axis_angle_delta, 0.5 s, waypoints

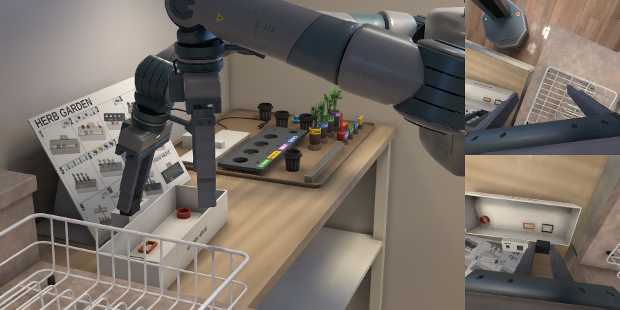R 752 76 145, 26 -15 -95, 46 89 -1, 35. L 624 401 306, 0 0 -100, 0 100 0, 128. Base. Camera 670 1406 697, -8 -94 -33, -100 9 -2

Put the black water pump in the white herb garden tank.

right position: 0.6 1.4 -2.9; rotation: 0.18 -0.49 0.85 2.0; gripper: 3.0
left position: 0.0 -0.1 0.0; rotation: 0.78 -0.61 -0.13 0.1
base: 0.0 0.0 0.0
